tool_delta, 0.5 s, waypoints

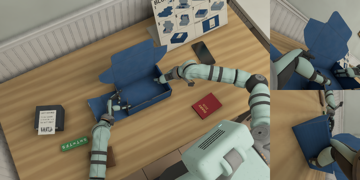R 106 1296 638, -25 85 47, -90 -3 -42, 8, tips 12 29 104, 18 46 103, 3 53 103. L -71 1249 510, 85 17 50, 50 4 -87, 52, tips 21 5 105, 14 -83 106, 5 -37 62. Base. Camera 1323, -2 91 41, 100 2 0

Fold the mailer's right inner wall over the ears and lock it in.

R498500502498496501492t502511496i499499499m500504501 L498497500500500500501t492500500i499499500m500500500 B500500500
